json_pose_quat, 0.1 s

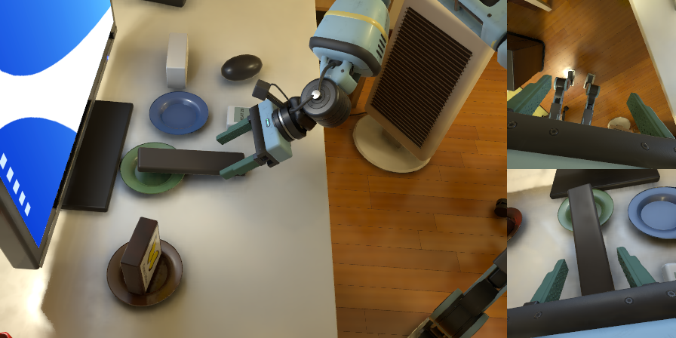R 410 -606 42, 64 -46 -61, -59 -81 -1, 72. L 431 -34 287, 0 0 -100, 0 -100 0, 110. Camera 812 -190 764, -46 -40 -79, -73 68 9
{"right": {"position": [0.410, -0.606, 0.042], "rotation": [0.133, 0.854, -0.278, 0.420], "gripper": 0.072}, "left": {"position": [0.431, -0.034, 0.287], "rotation": [0.000, 1.000, 0.000, 0.000], "gripper": 0.110}}

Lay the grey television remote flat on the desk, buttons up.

{"right": {"position": [0.425, -0.618, 0.028], "rotation": [0.134, 0.853, -0.276, 0.423]}}
